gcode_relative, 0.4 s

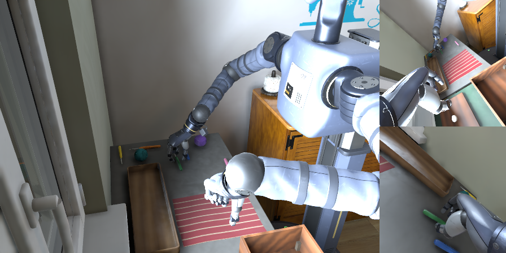R 461 -256 29, 0 0 -100, 100 3 0, 17, tips 15 25 125, 15 69 125, 6 43 74, -10 40 66, -22 39 60. L 449 320 283, 0 0 -100, 0 100 0, 28, tips 15 -17 124, 15 -76 125, 6 -44 75, -10 -40 66, -21 -39 60. Base. Camera 662 846 842, -19 -84 -50, -97 23 -1

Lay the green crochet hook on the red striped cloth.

T1 G91 G1 X0.4 Y0.0 Z-7.9 A0.0 B0.0 C0.0 S16.8
T2 G91 G1 X0.0 Y0.0 Z0.0 A0.0 B0.0 C0.0 S28.1
